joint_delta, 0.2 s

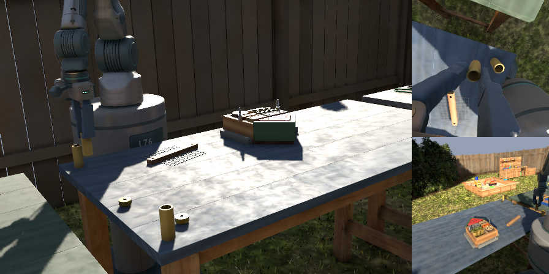R joints 52 16 135 0 28 -130, 255 -293 870, 0 -1 -100, -98 21 0, 26. Torso joints 126. Base. Camera 1367 -916 1191, -68 68 -28, 71 70 -5

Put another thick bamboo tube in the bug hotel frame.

R465430496502576533474 B500500500
